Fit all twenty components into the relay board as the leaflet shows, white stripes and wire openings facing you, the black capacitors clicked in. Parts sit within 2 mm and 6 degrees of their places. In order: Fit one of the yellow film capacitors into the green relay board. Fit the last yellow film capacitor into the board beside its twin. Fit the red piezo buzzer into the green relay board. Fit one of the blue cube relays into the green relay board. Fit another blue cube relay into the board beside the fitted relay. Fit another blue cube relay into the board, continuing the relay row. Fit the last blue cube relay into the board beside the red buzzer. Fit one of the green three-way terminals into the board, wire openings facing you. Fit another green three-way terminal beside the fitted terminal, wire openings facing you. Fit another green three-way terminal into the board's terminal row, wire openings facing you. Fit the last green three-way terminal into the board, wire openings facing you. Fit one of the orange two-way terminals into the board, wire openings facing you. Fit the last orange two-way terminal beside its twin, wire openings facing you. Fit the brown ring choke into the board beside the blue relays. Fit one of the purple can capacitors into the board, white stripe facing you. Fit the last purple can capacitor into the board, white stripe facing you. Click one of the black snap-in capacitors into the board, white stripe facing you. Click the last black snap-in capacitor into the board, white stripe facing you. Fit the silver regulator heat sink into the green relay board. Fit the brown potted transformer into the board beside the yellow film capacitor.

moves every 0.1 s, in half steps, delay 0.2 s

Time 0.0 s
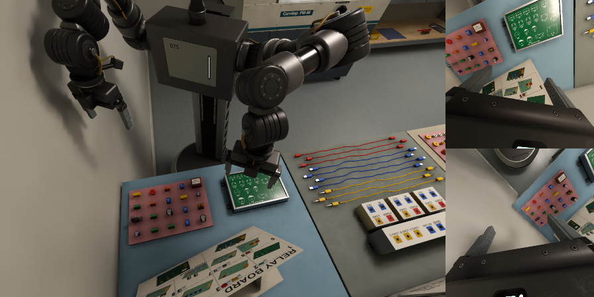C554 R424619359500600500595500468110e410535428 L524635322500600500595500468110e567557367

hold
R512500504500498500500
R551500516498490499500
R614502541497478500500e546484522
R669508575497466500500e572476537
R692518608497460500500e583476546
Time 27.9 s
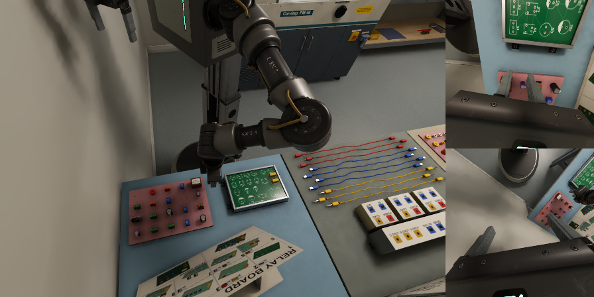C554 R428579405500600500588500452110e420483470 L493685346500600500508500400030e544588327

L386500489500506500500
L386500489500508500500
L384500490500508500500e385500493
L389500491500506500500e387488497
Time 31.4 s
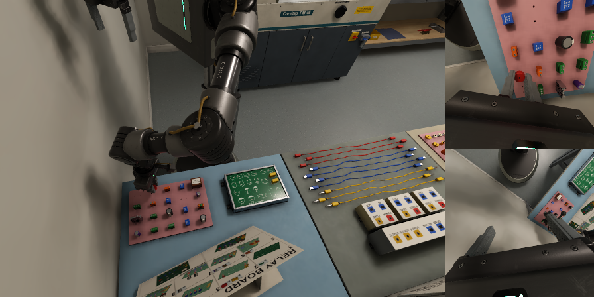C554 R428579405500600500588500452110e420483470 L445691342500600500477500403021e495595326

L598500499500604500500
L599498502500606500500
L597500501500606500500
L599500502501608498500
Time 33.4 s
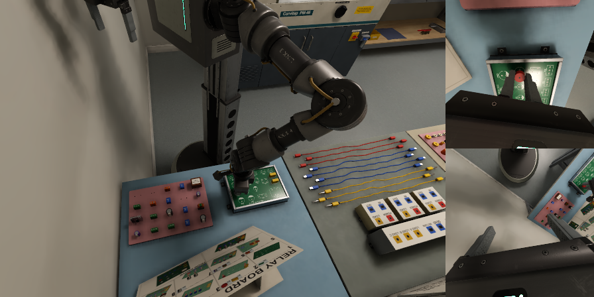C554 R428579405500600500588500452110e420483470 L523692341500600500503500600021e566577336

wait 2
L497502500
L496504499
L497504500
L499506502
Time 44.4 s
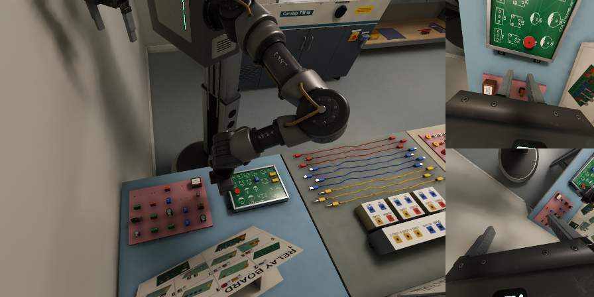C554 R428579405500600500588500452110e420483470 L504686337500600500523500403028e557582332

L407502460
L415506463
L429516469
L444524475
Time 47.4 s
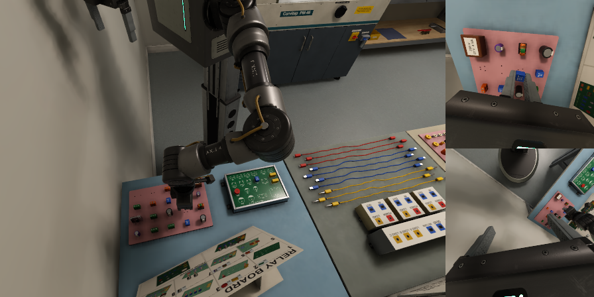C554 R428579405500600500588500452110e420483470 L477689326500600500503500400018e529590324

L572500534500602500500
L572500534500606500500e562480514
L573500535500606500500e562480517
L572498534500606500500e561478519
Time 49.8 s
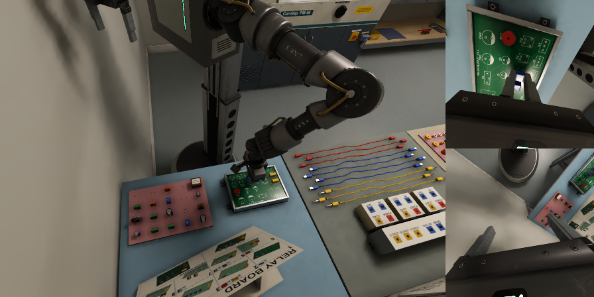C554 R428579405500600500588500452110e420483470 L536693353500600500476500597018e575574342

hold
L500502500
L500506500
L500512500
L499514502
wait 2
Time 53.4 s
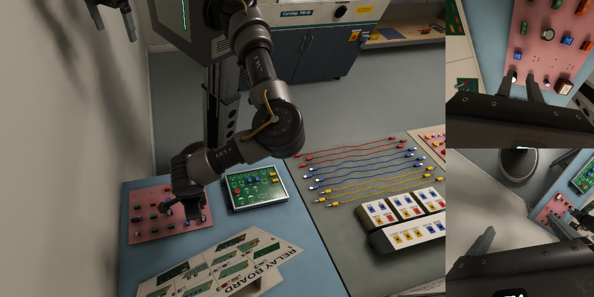C554 R428579405500600500588500452110e420483470 L481688315500600500477500597028e532585324

L492508494
hold
hold
hold
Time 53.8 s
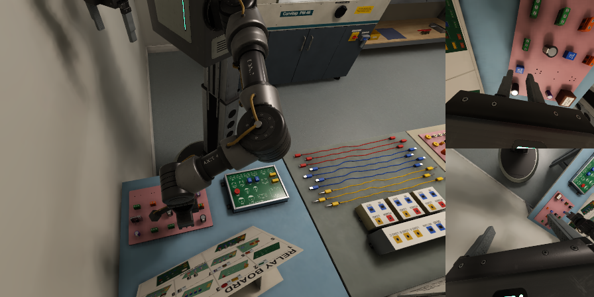C554 R428579405500600500588500452110e420483470 L476691312500600500477500597028e526588323

L500512500
L498526499
L500536500
L499538502
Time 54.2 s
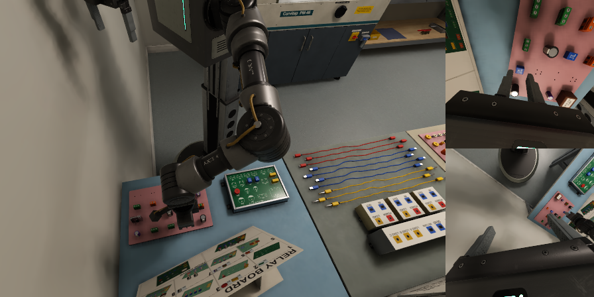C554 R428579405500600500588500452110e420483470 L476694312500600500477500597028e525589323

L502528501
L500516500500500500486
L500506500
hold
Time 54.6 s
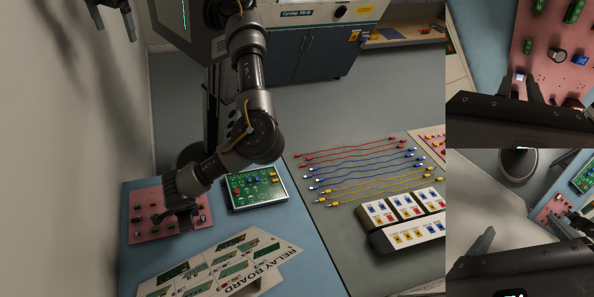C554 R428579405500600500588500452110e420483470 L476699311500600500477500597028e523592324

hold
L499498502
L500486500
L502470501500498500500
L505452504500490500500e519468494
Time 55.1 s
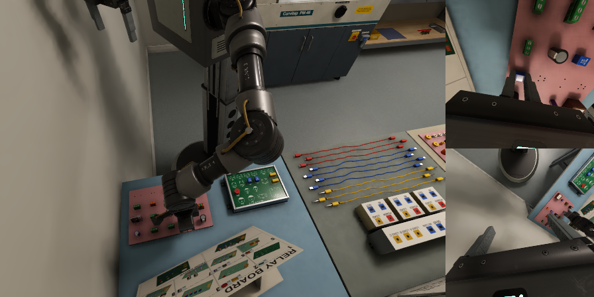C554 R428579405500600500588500452110e420483470 L476700312500600500477500597018e523593324

L510444510500480500500
L524458518500460500500
L535478529500438500500
L548496536500418500500
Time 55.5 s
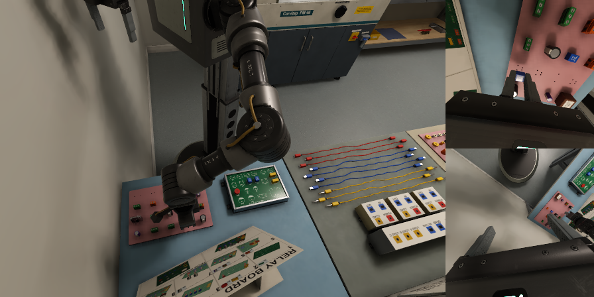C554 R428579405500600500588500452110e420483470 L477692312500600500470500595018e527588323

L556500542500404500500
L561500546502396501500
L559500547502394501500
L559500547500394500500e555490517
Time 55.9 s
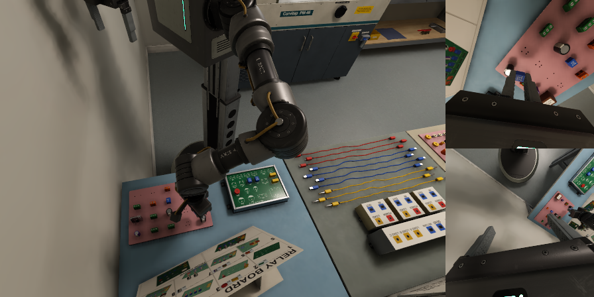C554 R428579405500600500588500452110e420483470 L486689319500600499426500567018e537587325

L559500547500394500500e550488517
L559498547500392500500
L561500546502392501500
L561500546502392501500
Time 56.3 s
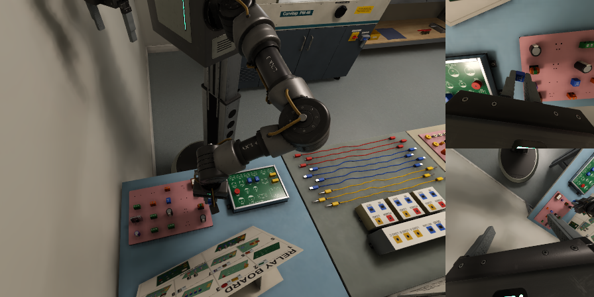C554 R428579405500600500588500452110e420483470 L499689329500600499400500499018e549585329

L562500547503392500500
L559500547501394498500
L558500546500396500500
L555500544500402500500
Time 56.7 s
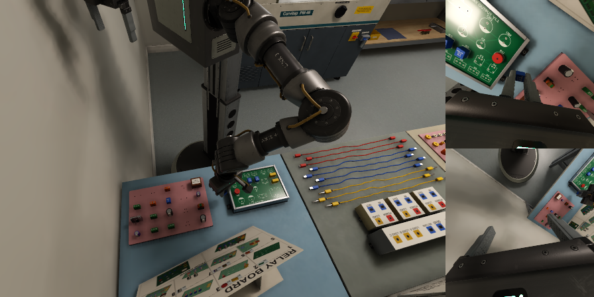C554 R428579405500600500588500452110e420483470 L511689338500600500428500430018e560582333

L551498541500408500500
L541500531500424500500
L534504525502440501500
L522512517502460501500
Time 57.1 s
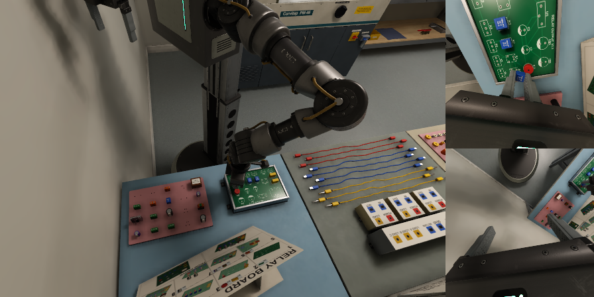C554 R428579405500600500588500452110e420483470 L522689347500600500489500401018e569578338

L513516512500476500500
L506516505
L502510501500496500500
L500506500
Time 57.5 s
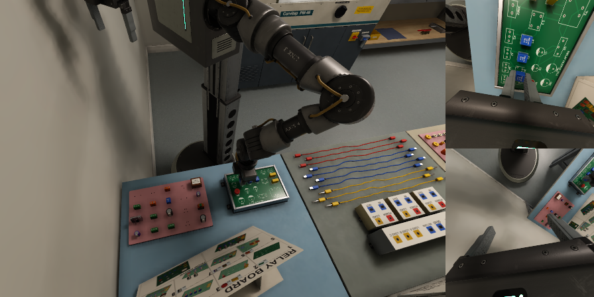C554 R428579405500600500588500452110e420483470 L528691351500600500522500403018e571577340

hold
hold
hold
L499502502
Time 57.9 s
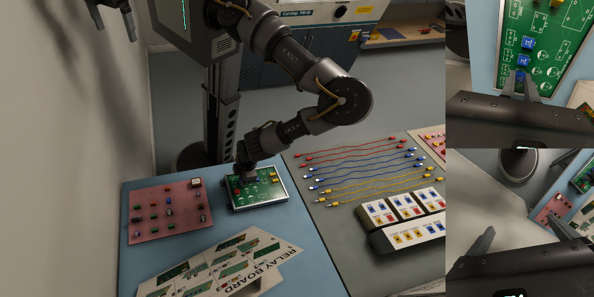C554 R428579405500600500588500452110e420483470 L528693351500600500523500403018e571578340

L499506502
L500510500
L500512500
L500510500
L500504500
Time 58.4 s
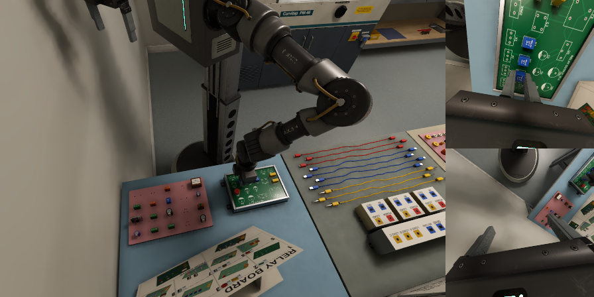C554 R428579405500600500588500452110e420483470 L528694351500600500523500403018e570579339

hold
hold
L500504500501500498510
L500504500500500500505
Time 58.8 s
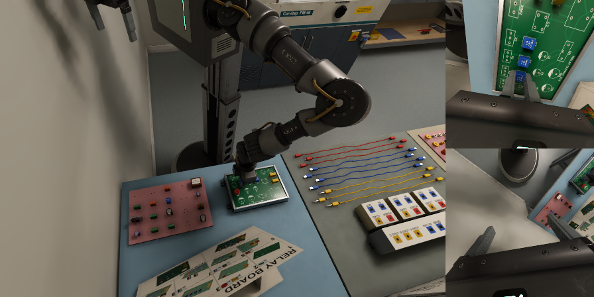C554 R428579405500600500588500452110e420483470 L528695351500600500523500403018e570579339

hold
hold
L500496500
L500484500
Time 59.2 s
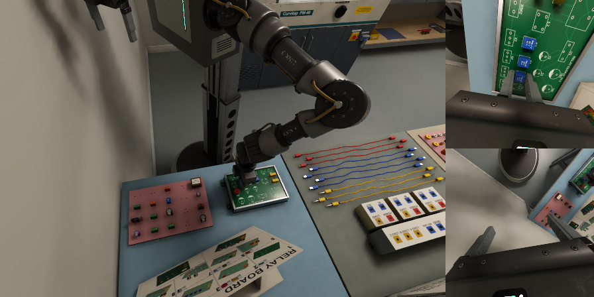C554 R428579405500600500588500452110e420483470 L528695351500600500523500403023e570579339

L499470502
L497458500
L493456500500500500505
L479470494
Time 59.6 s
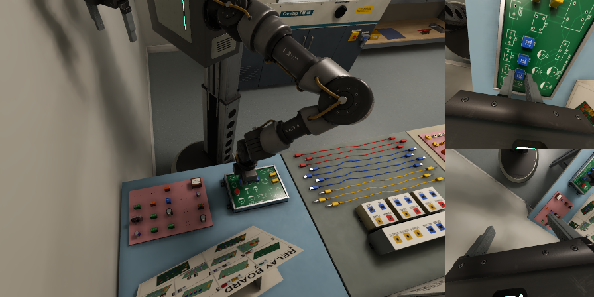C554 R428579405500600500588500452110e420483470 L528691351500600500523500403023e571578340

L460488490
L436498485
L418500478e435538463
L404500475
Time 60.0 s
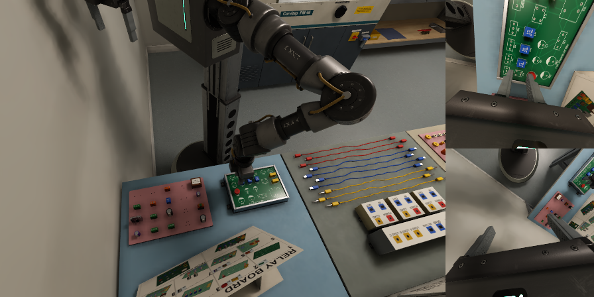C554 R428579405500600500588500452110e420483470 L522686350499600500523500403028e571576339

L399500471
L398500476
L398500476
L399500474
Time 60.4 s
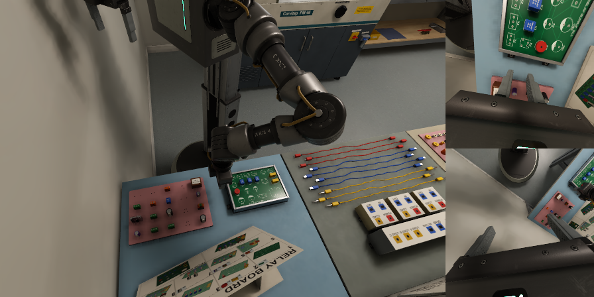C554 R428579405500600500588500452110e420483470 L503686344499600500523500403028e557584332

L399500474
L398500473e403516479
L396500474
L404502475
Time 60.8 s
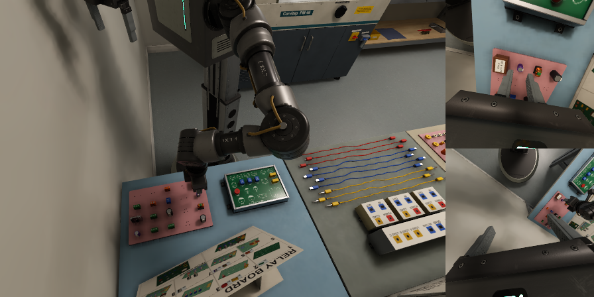C554 R428579405500600500588500452110e420483470 L480686339500600500523500403028e533591325

L414506478
L429514481
L445522486
L463522492
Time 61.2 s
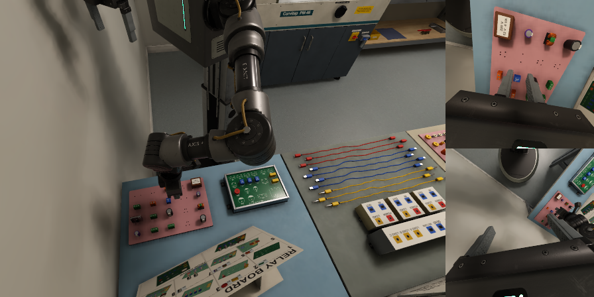C554 R428579405500600500588500452110e420483470 L464687334500600500523500403028e520593324

L478516496
L490508497
hold
hold
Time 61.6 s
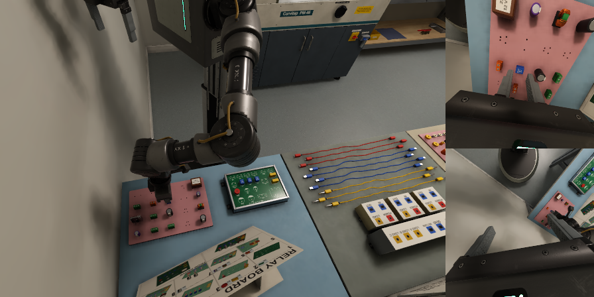C554 R428579405500600500588500452110e420483470 L457691333500600500523500403028e511596325

hold
L500514500
L498528499
L500538500
L497538500
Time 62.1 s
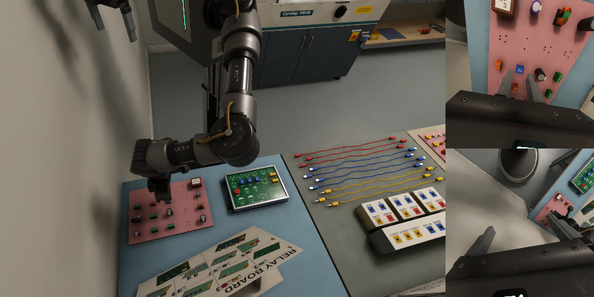C554 R428579405500600500588500452110e420483470 L456692333500600500523500403028e511597325

L499530502
L500518500500500500486
hold
hold
